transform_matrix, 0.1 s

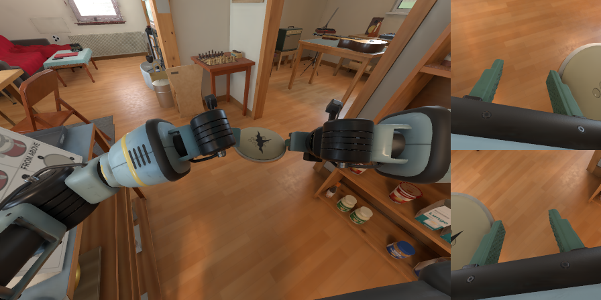R 540 -285 142, 71 -20 -67, -26 -97 1, 60. L 598 -46 141, 73 -13 -68, -19 -98 -2, 59. Base. Head -8 44. Camera 220 -11 455, 72 -9 -69, -13 -99 0
right matrix: 0.652 -0.256 0.713 0.540 -0.165 -0.967 -0.196 -0.285 0.740 0.010 -0.673 0.142; gripper: 0.060
left matrix: 0.660 -0.194 0.725 0.598 -0.143 -0.981 -0.132 -0.046 0.737 -0.017 -0.676 0.141; gripper: 0.059
base: 0.000 0.000 0.000
head: -0.132 0.764

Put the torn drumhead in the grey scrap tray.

right matrix: 0.651 -0.233 0.723 0.541 -0.164 -0.972 -0.166 -0.275 0.741 -0.011 -0.671 0.144; gripper: 0.062
left matrix: 0.659 -0.219 0.720 0.593 -0.145 -0.976 -0.164 -0.056 0.738 0.004 -0.675 0.142; gripper: 0.062
base: 0.004 -0.005 0.010
